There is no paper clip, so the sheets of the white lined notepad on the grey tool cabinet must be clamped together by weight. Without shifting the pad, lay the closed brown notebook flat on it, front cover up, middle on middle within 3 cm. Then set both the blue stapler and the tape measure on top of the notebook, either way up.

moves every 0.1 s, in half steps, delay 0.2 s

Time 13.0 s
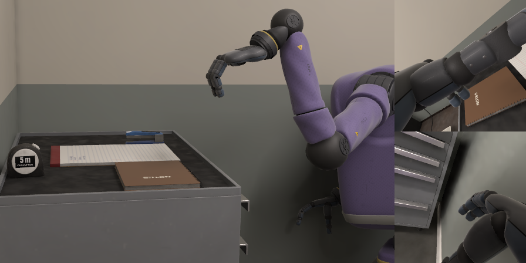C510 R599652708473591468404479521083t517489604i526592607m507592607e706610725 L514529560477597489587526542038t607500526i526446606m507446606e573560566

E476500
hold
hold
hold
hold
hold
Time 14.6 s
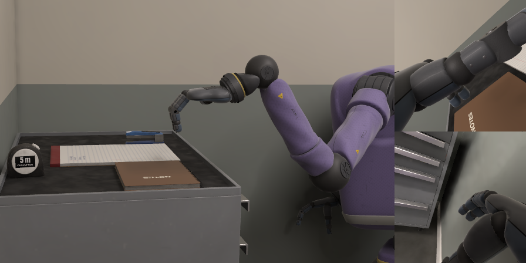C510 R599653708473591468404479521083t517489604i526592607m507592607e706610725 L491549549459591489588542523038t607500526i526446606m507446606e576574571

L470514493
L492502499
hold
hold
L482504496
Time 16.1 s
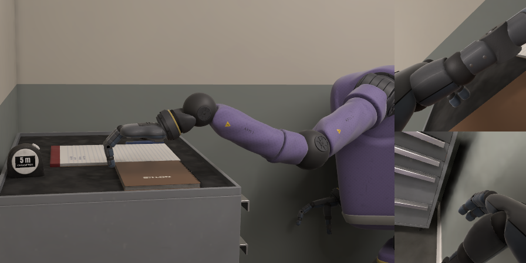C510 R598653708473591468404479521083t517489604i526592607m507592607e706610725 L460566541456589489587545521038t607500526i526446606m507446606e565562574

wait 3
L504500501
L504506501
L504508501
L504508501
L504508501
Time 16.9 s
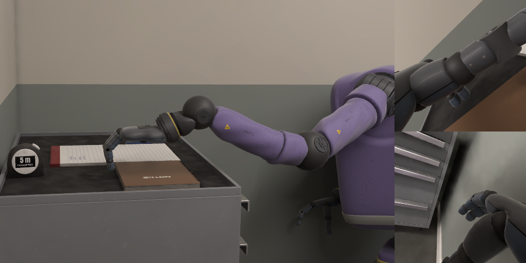C510 R599653708473591468404479521083t517489604i526592607m507592607e706610725 L460567541456589489587545521038t607500526i526446606m507446606e565563574

L502508501
L502508501
L504508501
L504508501
L504506501
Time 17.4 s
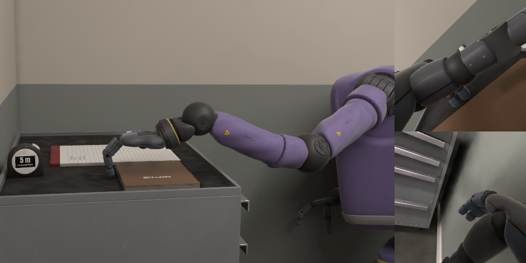C510 R599653708473591468404479521083t517489604i526592607m507592607e706610725 L460570541456589489587545521038t607500526i526446606m507446606e565564575

L504508500
L504496501
Li500501500m500501500
Li500502500m500502500
hold
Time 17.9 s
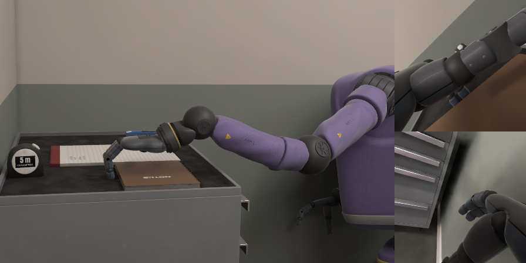C510 R599653708473591468404479521083t517489604i526592607m507592607e706610725 L460572541456589489587545521038t607500526i526446607m507446607e566565575

Li500502500m500502500
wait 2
L516498504i500501499m500501499
L536498507
L552498511i500500498m500500498
L561496514i500499498m500500498
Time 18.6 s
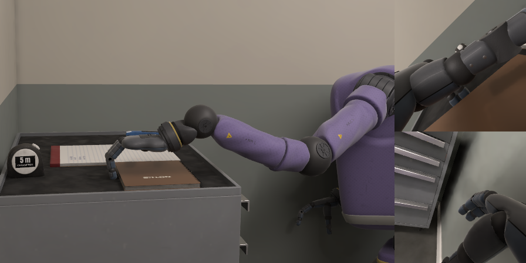C510 R598653708473591468404479521083t517489604i526592607m507592607e706610725 L462572542456589489587546521037t607500526i526447606m507447607e566566574

L559496513i500500499m500500499
L553494511
L535494509i500500502m500500502
L516494504i500502502m500502502
Li500504502m500504502
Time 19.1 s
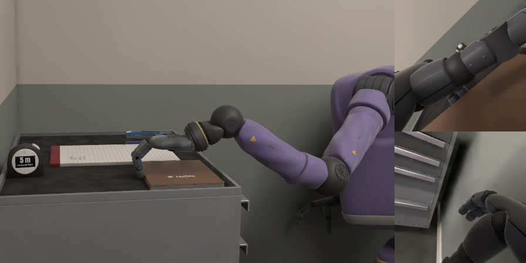C510 R599653708473591468404479521083t517489604i526592607m507592607e706610725 L475572545456589489587546521038t607500526i526446605m507446605e577577573

hold
Li500502500m500502500
L504498501i500500499m500500499
Li500497498m500497498
L506498500i500493499m500493499
L510496502i500495498m500495498
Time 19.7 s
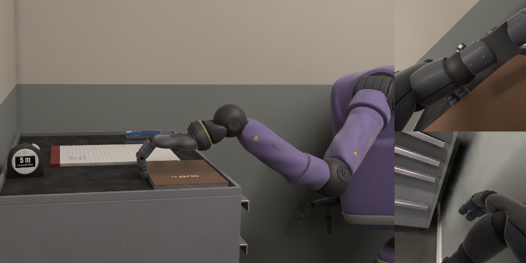C510 R599653708473591468404479521083t517489604i526592607m507592607e706610725 L476571545456589489587545521036t607500526i526448608m507448608e578578573

L514496503i500499500m500499500
L514496503i500503500m500503500
L514496503i500506501m500506501
L513498505i500509500m500509500
L515498506i500510499m500510499
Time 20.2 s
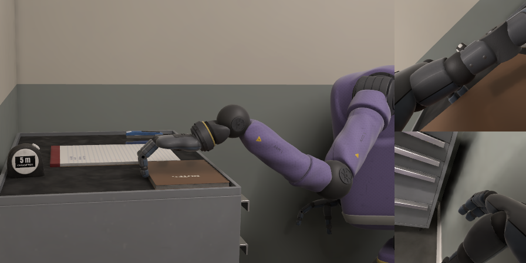C510 R598653708473591468404479521083t517489604i526592607m507592607e706610725 L478571546456589489587546521041t607500526i526442607m507442607e579579573

L504496501500500500500i500511497m500511497
L500498500i500512497m500512497
hold
hold
hold
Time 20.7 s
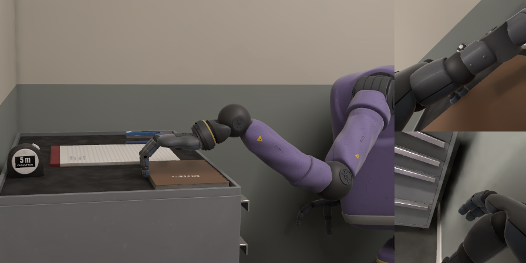C510 R599653708473591468404479521083t517489604i526592607m507592607e706610725 L478571546455589488586546521039t607500526i526444609m507444609e579580574

hold
L509500503503500499500
L511498504503498497500
L512488502
L512476502502500494500i500509497m500509497
L514458503502500490500
L516446504504500484500
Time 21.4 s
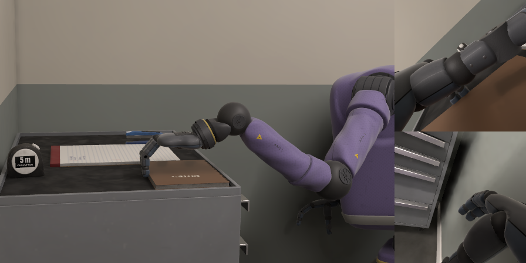C510 R598653708473591468404479521083t517489604i526592607m507592607e706610725 L478570546457590489587544522041t607500526i526443610m507443610e579579573

L516444504504500482500
L518448504505502481500
L519452505506500479500
L522458504505500481500
L522466504504500482500i500511496m500511496
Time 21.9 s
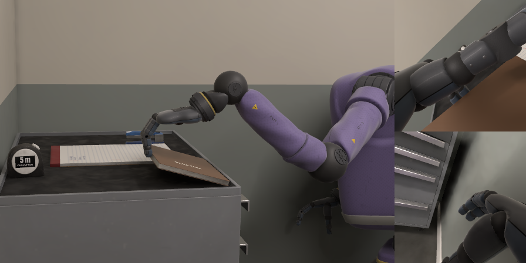C510 R598653708473591468404479521083t517489604i526592607m507592607e706610725 L480558546470595493592531523042t607500526i526442610m507442610e574568569

L519476505504500484500
L516488504m500512496
L512498502
L510502502501500496500
hold
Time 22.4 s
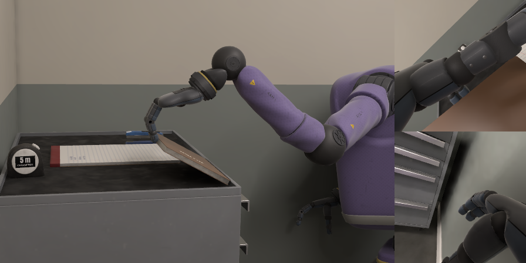C510 R598653708473591468404479521083t517489604i526592607m507592607e706610725 L483551547480598495595521524042t607500526i526442610m507442610e572557566

Lt498503510
Lt497500519
Lt497493524
Lt494494524
Lt492492522
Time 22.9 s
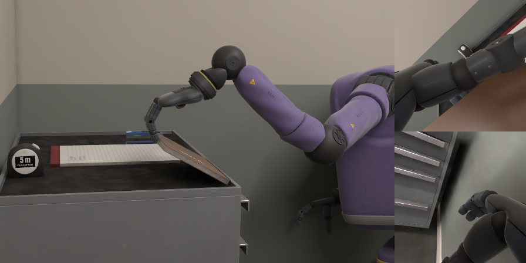C510 R598653708473591468404479521083t517489604i526592607m507592607e706610725 L483551547480598495595521524044t605501539i526442609m507442609e572557566

Lt493494516
hold
Lt497498505
Lt497499504
Lt498498503
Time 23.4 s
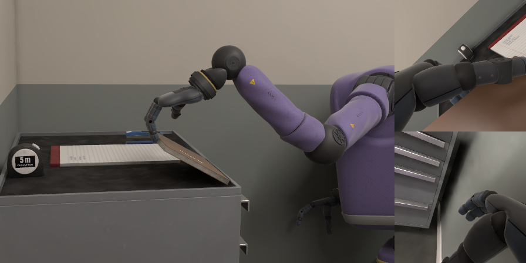C510 R598653708473591468404479521083t517489604i526592607m507592607e706610725 L483551547480598495595521524034t597491565i526442609m507442609e572557566

Lt497496504
Lt497494504
Lt496494504
Lt496494503
L512498502503500492500t496495503
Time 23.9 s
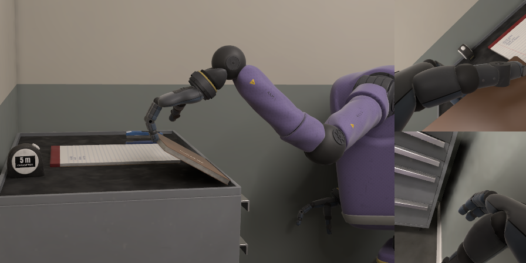C510 R598653708473591468404479521083t517489604i526592607m507592607e706610725 L483551547480598495595521524029t593486571i526442609m507442609e572557566

L516490504502500488500t496496503
L518484504503500486500
L520480503503500486500t498499502
L524478505504500484500t498500502
L526478505504500482500
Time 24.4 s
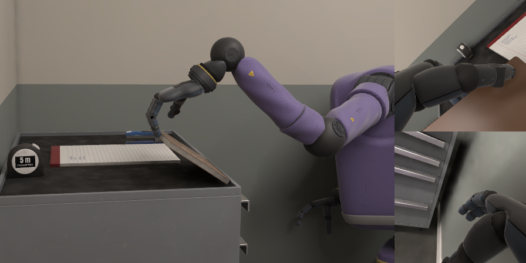C510 R598653708473591468404479521083t517489604i526592607m507592607e706610725 L484547547486599497596515524022t587480575i526442609m507442609e571553565

L528480506505500481500t498500502m500510497
L528482506505500481500
L528486506504500482500t498501502
L528490506504500484500
L528494506504500484500i500507498m500507498
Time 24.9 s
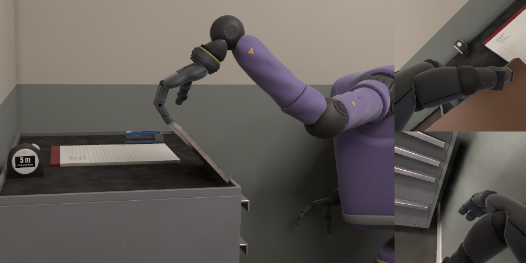C510 R599653708473591468404479521083t517489604i526592607m507592607e706610725 L489540549498600500597502524020t585480578i526444608m507444608e571542563

L526496505504500482500t498501502
L528498506504500482500
L528498504504500482500i500506499m500506499
L526502503504500484500t498501502
L524506505506500485500
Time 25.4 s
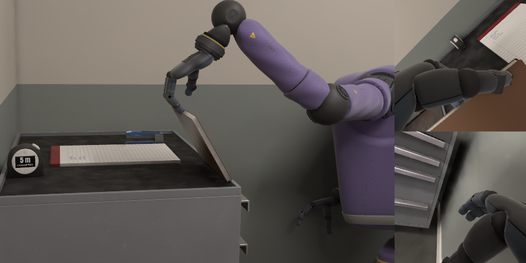C510 R599653708473591468404479521083t517489604i526592607m507592607e706610725 L494535550509600502597491524018t582482581i526447607m507447607e572534563

L524510505505500487500
L524514505502500488500t498501502i500502500m500502500
L524518505t496502503
L525520503t487504509
L525526503t485504511
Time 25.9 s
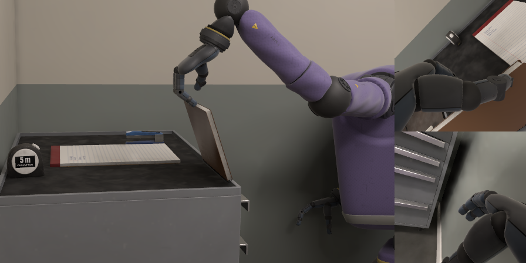C510 R599653708473591468404479521083t517489604i526592607m507592607e706610725 L499532551516599504596484524013t580483584i526454605m507454605e572530563

L524530505t485504510
L522534504t486502508
L520538503t486502506
L516540502t486501505
L514520503t486500505
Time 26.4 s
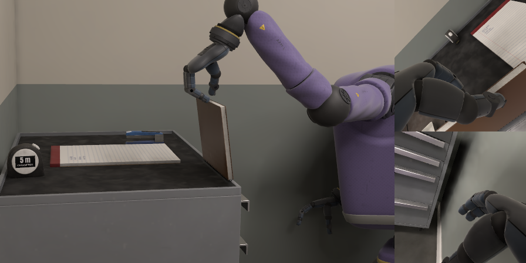C510 R599653708473591468405479521083t517489604i526592607m507592607e706610725 L504532552516599504596483524012t559488598i526460602m507460602e572536563

L518498504t486500504
L516496504t486500503
L507498503t486500503
Lt486500502
Lt486499501
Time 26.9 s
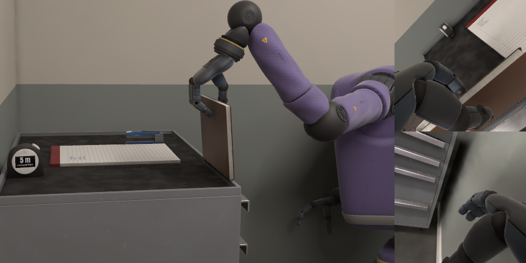C510 R599653708473591468404479521083t517489604i526592607m507592607e706610725 L507538553518598505595481524020t538489604i526453606m507453606e571544564

Lt486498500
Lt490489500i500503500m500503500
hold
Lt498491500
hold
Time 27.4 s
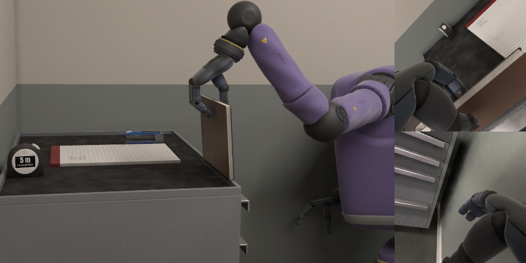C510 R599653708473591468404479521083t517489604i526592607m507592607e706610725 L507538553519598505595481524014t518483606i526454606m507454606e571544564

Lt501486497i500508496m500505498
Lt502476492i500515491m500509495
Lt503470488i500519487m500511493
Lm500511494
Lt503470488i500520488m500512494
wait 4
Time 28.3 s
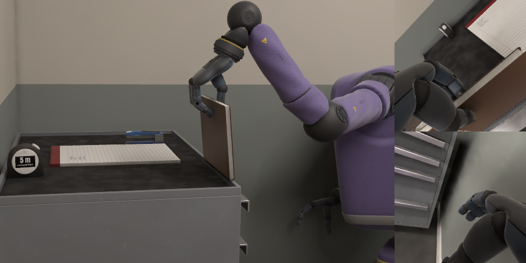C510 R599653708473591468404479521083t517489604i526592607m507592607e706610725 L507538553518598505595481524007t518478606i526455606m507455606e571544564

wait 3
L503494499
L494476498498500510500
L482458497495500519500
L466450500493500530500
L451456501491500537500
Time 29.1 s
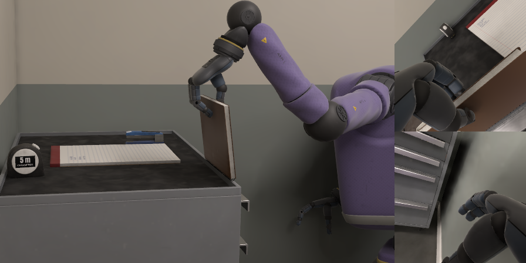C510 R598653708473591468404479521083t517489604i526592607m507592607e706610725 L505535552514599504596485524007t517478605i526455607m507455607e571542563

L433474503488498543500e503508499
L423486506488498545500
L421492507488498545500
L421490507489498547500
L421492507489498547500
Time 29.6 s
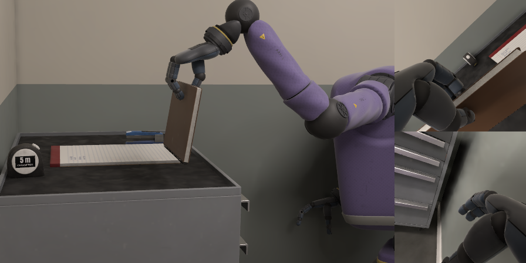C510 R599653708473591468404479521083t517489604i526592607m507592607e706610725 L490529553483598495595518524007t517478605i526455607m507455607e571543563

L421494507487498546500
L419494506486498548500
L421494507489498547500t503471489i500521486m500513493
L438494505491500537500
L456492503492500527500e498480499
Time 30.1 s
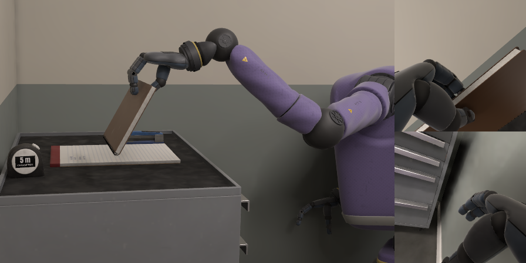C510 R598653708473591468404479521083t517489604i526592607m507592607e706610725 L464528554442579483577561521007t517477605i526455607m507455607e570548565

L464494504494498523500e499472497
L466494505495498524500e488478504
L464498504495500524500e479504518
L463498503494500523500e467524532
L462500505494500523500
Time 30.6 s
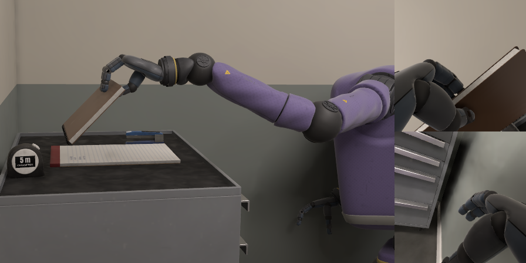C510 R599653708473591468404479521083t517489604i526592607m507592607e706610725 L450527554425562478560578517007t517477605i526455607m507455607e567545567

L461498507493500525500
L459504506493498525500
L456512503494498523500
L457518506495500519500
L471524509499500504500
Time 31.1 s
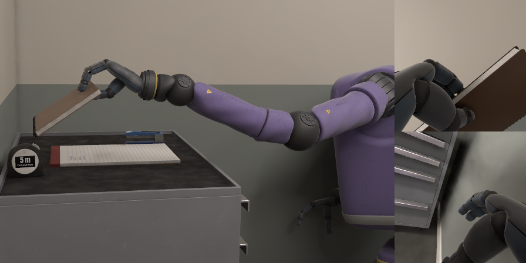C510 R598653708473591468404479521083t517489604i526592607m507592607e706610725 L440529554415546475544589513007t517477605i526455607m507455607e558552578

L489526507503500491500
L503514499503500491500
hold
hold
Lt503472489i500522485m500514492
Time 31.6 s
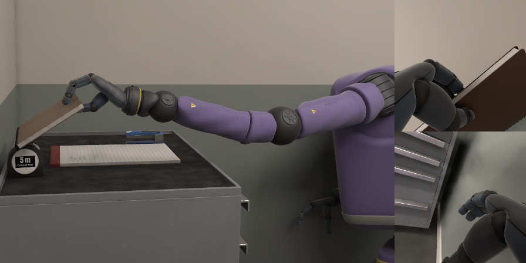C510 R599653708473591468404479521083t517489604i526592607m507592607e706610725 L432536555414545475543590513007t517477605i526455607m507455607e551550587

L506494500
hold
L504502501501500496500
L500516500502500488500
L510524497504500484500
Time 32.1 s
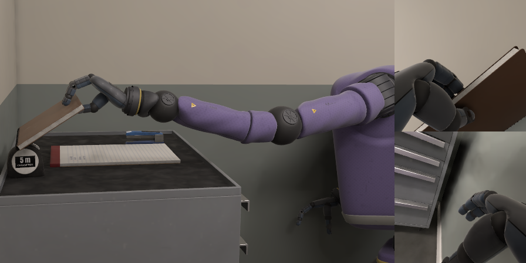C510 R599653708473591468404479521083t517489604i526592607m507592607e706610725 L433537555414545475543589513007t517477605i526455607m507455607e551550587

L528518500504500489500
L541512505503500493500
L546506509i500520487e544522450
L547502511e545516453
L547498511e542516460
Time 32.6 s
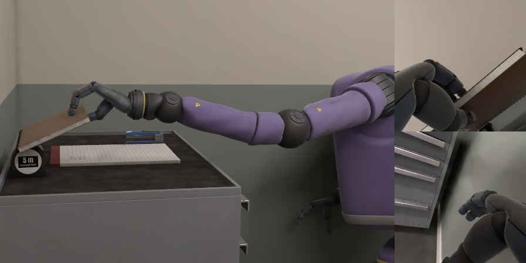C510 R599653708473591468404479521083t517489604i526592607m507592607e706610725 L436542555419554476551584515007t517479606i526456606m507456606e556552580

L549500512501500496500e539524470
L552498511e539528474
L556500510e541530477
L560500511t504469489m500512494e544530478
L564498511503498499500e545532483
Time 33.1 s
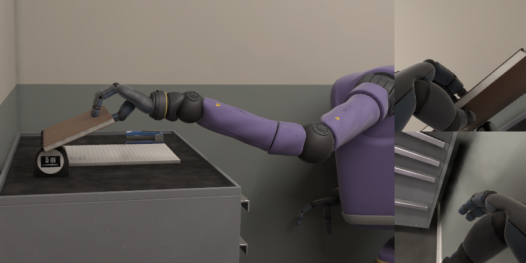C510 R599653708473591468404479521083t517489604i526592607m507592607e706610725 L448542558419554477552584515007t517479606i526456606m507456606e568558570

L565498514e543536488
L563496513
L563496513
L563496513
L563498515
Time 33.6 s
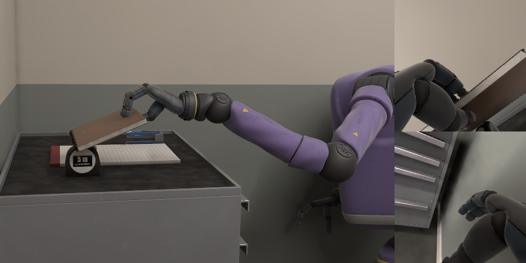C510 R599653708473591468404479521083t517489604i526592607m507592607e706610725 L464542562419554477552584516007t517479606i526456606m507456606e580568566

L562498517
L563496515
L559496513
L555496514
L543498512
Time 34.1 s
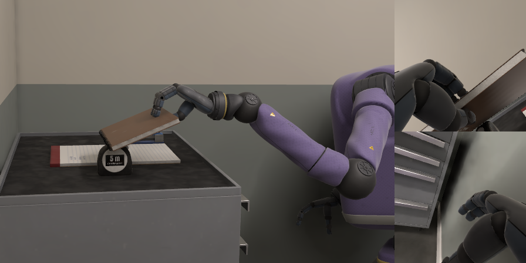C510 R599653708473591468404479521083t517489604i526592607m507592607e706610725 L480542566419554477552584515007t517479606i526456606m507456606e591577565

hold
L506496500
hold
hold
L504474501498500506500
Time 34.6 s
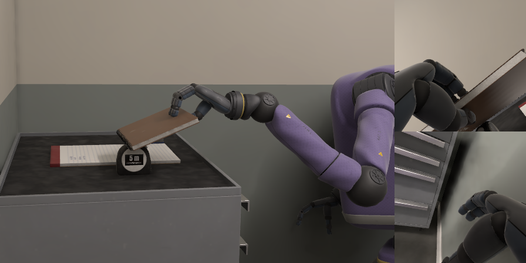C510 R599653708473591468404479521083t517489604i526592607m507592607e706610725 L488542568419554477552584515007t517479606i526456606m507456606e596580566

L502452501493498512500e489490496
L496442505479496511500
L488446510463496503500
L482458513451494495500
L478470513445490488500
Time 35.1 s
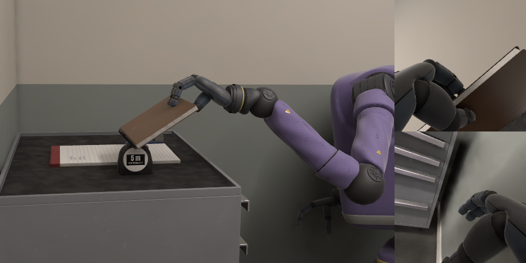C510 R598653708473591468404479521083t517489604i526592607m507592607e706610725 L487534568417546470547588507007t518478606i526456607m507456607e593576564

L478476513442490483500
L478478513442490483500
L478480513443490481500
L476480512444492479500
L477480511444492479500
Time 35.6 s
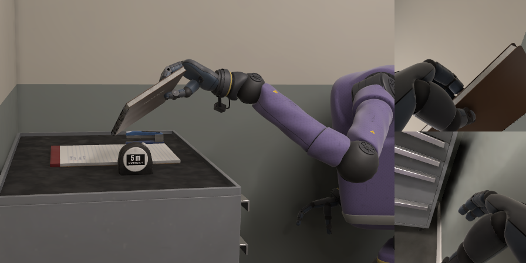C510 R598653708473591468404479521083t517489604i526592607m507592607e706610725 L481528570425536445557577472007t518478606i526456607m507456607e588564559

L479482511444492477500
L480484514445494475500
L480486514446496473500
L480490514448496472500
L479494516449498470500
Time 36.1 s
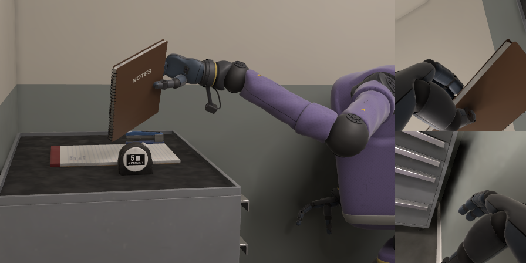C510 R599653708473591468404479521083t517489604i526592607m507592607e706610725 L474524573435517426573540445007t518478606i526456607m507456607e581549558

L479498516448500468500
L481502516449502466500
L482506519451506465500
L482510519451508465500
L484514520452510463500
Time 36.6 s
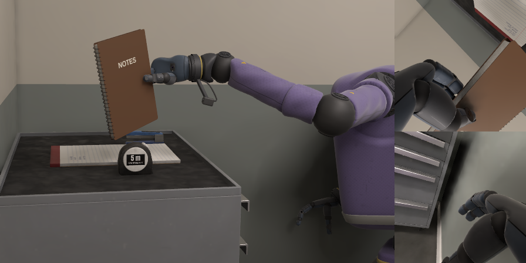C510 R599653708473591468404479521083t517489604i526592607m507592607e706610725 L467524577438499421578490439007t518478606i526456607m507456607e574539561

L485518522453512461500
L487520523455514460500
L489522524457516461500
L490522526460518459500
L491522529461522460500e477478521
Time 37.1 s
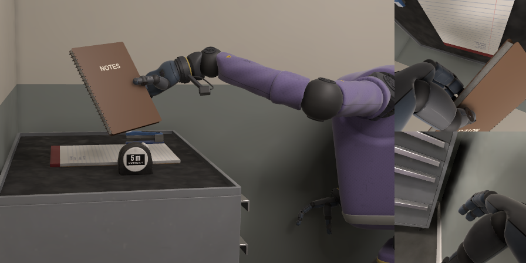C510 R599653708473591468404479521083t517489604i526592607m507592607e706610725 L462529583428490431559439447007t519478606i526456606m507456606e568531566

L494524528461526460500e476482523
L496528528464528459500e478480524
L499524532466528460500e477474528
L501524532468530458500e479474528
L503522531473532462500t502469488e479478527
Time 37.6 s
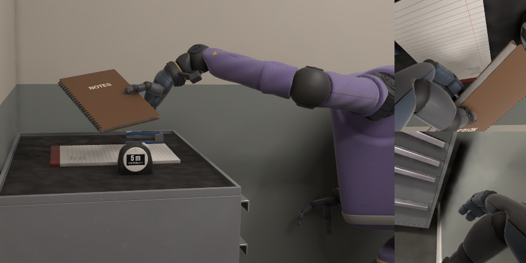C510 R598653708473591468404479521083t517489604i526592607m507592607e706610725 L458538591412501452516406468007t519479606i526456606m507456606e561524573

L506520530476530466500e483486523
L507516526481526472500e483490522
L507512522485522477500e486486520
L504504512492514488500e491494512
Le499498504
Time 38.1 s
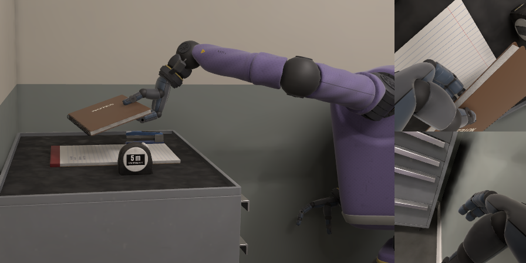C510 R599653708473591468404479521083t517489604i526592607m507592607e706610725 L459545599406521472481402489007t518479606i526456606m507456606e558521577

L504496500
hold
L504496501
L504506501499504502500
L504518501500508500500
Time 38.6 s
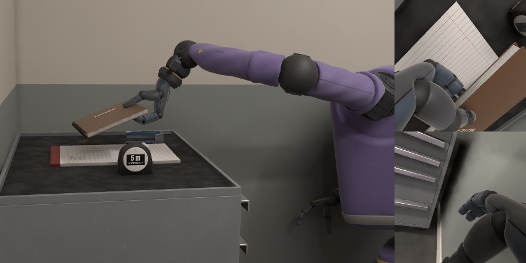C510 R598653708473591468404479521083t517489604i526592607m507592607e706610725 L459547601406526477475403494007t518479606i526456606m507456606e557520578

L504526501500508500500
L504526501499508502500
L505526504499510502500
L505526504499510502500
L506524502499506502500t501469488
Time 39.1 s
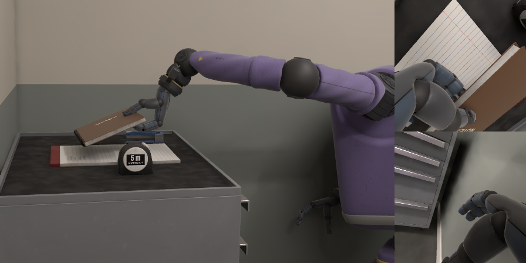C510 R598653708473591468404479521083t517489604i526592607m507592607e706610725 L459552601405526482474404495007t518479606i526456606m507456606e558522577

L506518502499504502500
L506508500
L506498500
hold
hold
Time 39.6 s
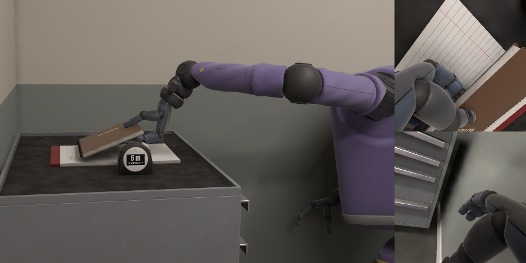C510 R598653708473591468404479521083t517489604i526592607m507592607e706610725 L459559602404526488474403497007t518479606i526456606m507456606e559524575

hold
L502494501
L502496501501500498500t500484496i500510495m500506497
L504500501501500492500t499500500i500500499m500499500
L506500502502500490500t500502500i500498500m500498500
